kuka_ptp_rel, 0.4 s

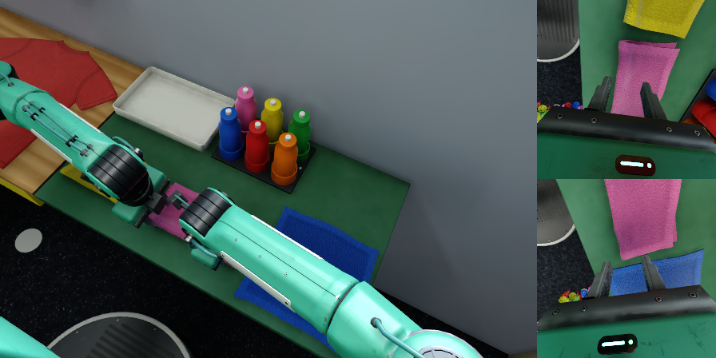R joints 106 54 -117 133 -101 71 -10, 439 -216 96, 13 1 -99, 99 0 13, 44. L joints 77 13 -86 115 71 -97 9, 442 -43 96, 15 -1 -99, 99 0 15, 44. Torso joints 592. Base. Camera 224 -401 841, 47 21 -86, 46 -89 4

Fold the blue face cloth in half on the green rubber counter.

R: PTP_REL {A1 0.03, A2 -0.36, A3 0.09, A4 0.02, A5 0.06, A6 0.14, A7 0.34}
L: PTP_REL {A1 -0.03, A2 0.31, A3 0.05, A4 0.29, A5 -0.02, A6 0.08, A7 -0.02}
SET_base({forward 0.4, left -90.3, turn_left 0.01})
